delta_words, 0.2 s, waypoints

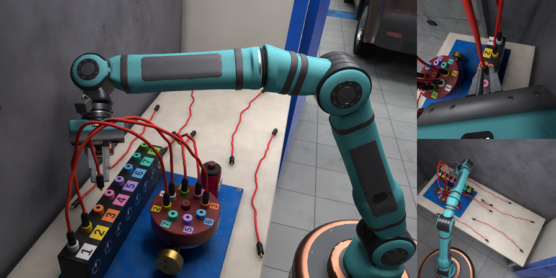R -191 520 598, 16 70 -70, -97 0 -23, 14. Base. Camera 704, 4 56 83, 100 -7 0

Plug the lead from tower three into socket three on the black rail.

R left 2 down 12 near 22 tipnear 3 close 14 B500500500
